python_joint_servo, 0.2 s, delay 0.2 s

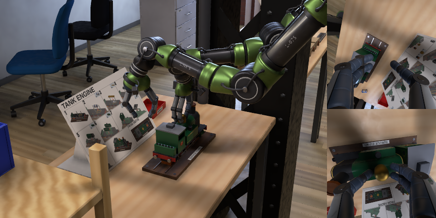R joints -30 39 46 -27 -101 -60, 608 41 1003, 1 14 -99, 3 99 14, 38, tips 0 -28 145, 12 27 147, -12 27 146. L joints -1 28 78 -12 -76 -156, 670 221 1083, -13 -6 -99, 92 37 -14, 38, tips 0 29 146, 12 -27 146, -12 -27 146. Torso joints 830. Base. Camera -81 1423 1756, 44 -79 -42, -88 -48 -2
right.servo_j([-0.518, 0.682, 0.798, -0.480, -1.759, -1.042])
right.gripper.move(0.038)
right.move_thumb(0.000, -0.028, 0.145)
right.move_index(0.012, 0.027, 0.147)
right.move_middle(-0.012, 0.027, 0.146)
left.servo_j([-0.026, 0.490, 1.359, -0.218, -1.331, -2.730])
left.gripper.move(0.038)
left.move_thumb(0.000, 0.029, 0.146)
left.move_index(0.012, -0.027, 0.146)
left.move_middle(-0.012, -0.027, 0.146)
torso.move(0.830)
base.move(0.000, 0.000, 0.000)

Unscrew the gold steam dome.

right.servo_j([-0.467, 0.795, 0.591, -0.034, -1.939, -0.059])
right.gripper.move(0.040)
right.move_thumb(0.000, -0.029, 0.145)
right.move_index(0.012, 0.028, 0.147)
left.servo_j([-0.026, 0.489, 1.360, -0.218, -1.331, -2.730])
left.move_thumb(0.000, 0.029, 0.145)
